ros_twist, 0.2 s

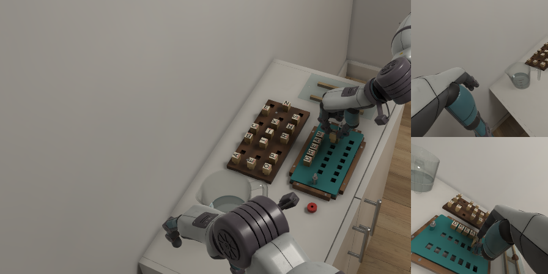R 609 9 84, 7 2 -100, 98 17 8, 3, tips 21 40 153, 24 74 155, 9 54 81. L 537 571 308, 0 1 -100, -100 0 0, 119, tips 22 14 152, 30 -130 154, 6 -130 154. Camera 138 923 1242, 48 -45 -75, -76 -64 -9

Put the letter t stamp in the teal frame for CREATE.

right_twist: {linear: {x: -0.008, y: 0.001, z: -0.051}, angular: {x: 0.00, y: 0.00, z: 0.00}}
right_gripper: {position: 0.000}
right_thumb: {thumb_x: 0.000, thumb_y: 0.000, thumb_z: 0.000}
right_index: {index_x: 0.000, index_y: 0.000, index_z: 0.000}
right_middle: {middle_x: 0.000, middle_y: 0.005, middle_z: -0.007}
left_twist: {linear: {x: 0.000, y: 0.000, z: 0.000}, angular: {x: 0.00, y: 0.00, z: 0.00}}
left_gripper: {position: 0.119}
left_thumb: {thumb_x: 0.000, thumb_y: 0.000, thumb_z: 0.000}
left_index: {index_x: 0.000, index_y: 0.000, index_z: 0.000}
left_middle: {middle_x: 0.000, middle_y: 0.000, middle_z: 0.000}
